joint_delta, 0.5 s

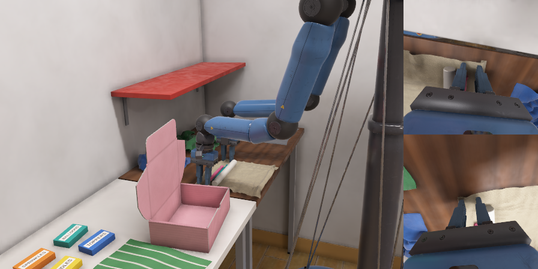R joints -13 10 78 -1 -85 -78, 499 -124 21, 5 0 -100, -100 -1 -5, 25. L joints -15 11 76 -5 -86 -75, 501 124 21, 5 7 -100, 100 0 5, 24. Torso joints 776. Base. Camera -91 1332 642, 42 -86 -31, -90 -42 -5

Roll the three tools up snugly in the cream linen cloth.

R500503476500523501497 L500506475500519501500 B500500500
